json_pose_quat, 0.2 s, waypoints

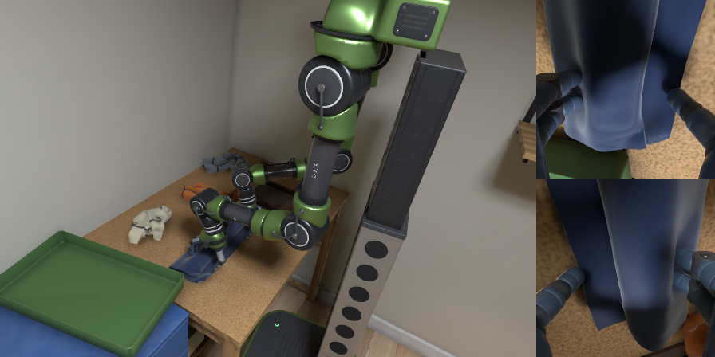R 367 -36 35, 27 -4 -96, 95 -13 28, 76, tips 0 -46 145, 12 46 147, -12 47 146. L 394 163 36, 27 -3 -96, -95 14 -27, 75, tips 0 46 146, 12 -46 147, -12 -46 147. Base. Camera -36 956 939, 25 -81 -52, -92 -37 13
{"right": {"position": [0.367, -0.036, 0.035], "rotation": [0.106, 0.747, 0.650, 0.092], "gripper": 0.076, "thumb": [0.000, -0.046, 0.145], "index": [0.012, 0.046, 0.147], "middle": [-0.012, 0.047, 0.146]}, "left": {"position": [0.394, 0.163, 0.036], "rotation": [0.091, -0.650, 0.748, -0.101], "gripper": 0.075, "thumb": [0.000, 0.046, 0.146], "index": [0.012, -0.046, 0.147], "middle": [-0.012, -0.046, 0.147]}, "base": [0.000, 0.000, 0.000]}

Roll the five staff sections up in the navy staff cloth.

{"right": {"position": [0.359, -0.036, 0.035], "rotation": [0.105, 0.747, 0.651, 0.091], "gripper": 0.074, "thumb": [0.000, -0.047, 0.145], "index": [0.012, 0.043, 0.147], "middle": [-0.012, 0.044, 0.146]}, "left": {"position": [0.387, 0.165, 0.036], "index": [0.012, -0.045, 0.147], "middle": [-0.012, -0.046, 0.146]}}
